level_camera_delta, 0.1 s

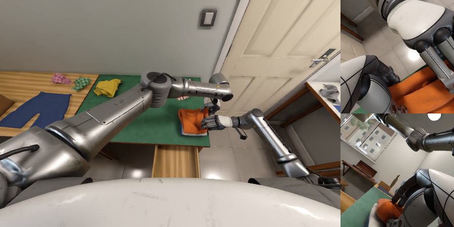R 211 620 309, -74 67 2, -67 -74 2, 32, tips 15 26 134, 25 75 135, 7 75 135, -11 75 132. L 225 618 425, -52 86 1, -86 -52 2, 32, tips 15 -26 134, 25 -75 135, 6 -75 135, -11 -75 131. Base. Head 0 56. Camera 1498, 0 83 56, 100 0 0

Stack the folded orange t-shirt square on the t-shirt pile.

R505497500500499497501t500500500i500500501m500501500r500500500 L504495499500500496499t500501500i500500500m500500500r500500500 B500500500
